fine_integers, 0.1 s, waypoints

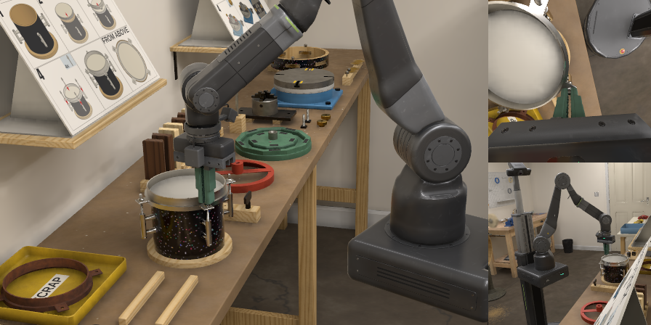R 395 276 996, 0 0 -100, -98 -17 0, 4. Base. Camera -594 1350 1618, 60 -72 -36, -78 -63 -3
39532,27615,99611,24061,-20191,-37,431,0,0,0

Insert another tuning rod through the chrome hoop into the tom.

39485,27476,99673,23088,-21267,-25,1031,23,-81,-5
